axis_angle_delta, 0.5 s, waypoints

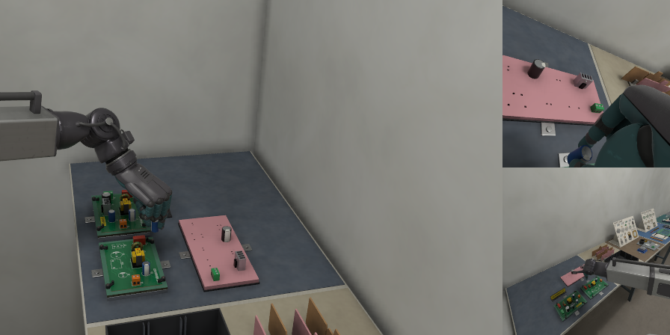R 717 208 90, 2 0 -100, 82 -58 2, 0, tips 15 37 122, 16 62 122, 7 32 71, -8 28 64, -17 31 57. Base. Camera 565 -830 758, 29 84 -45, 95 -29 8

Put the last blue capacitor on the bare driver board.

position: -4.6 -4.3 -0.1; rotation: -0.02 0.00 -1.00 46.1; thumb: 0.1 1.3 -0.5; index: 0.2 -1.4 -0.4; middle: 0.0 0.0 0.0; ring: 0.0 0.0 0.0; little: 0.1 0.0 0.1
base: 0.0 0.0 0.0
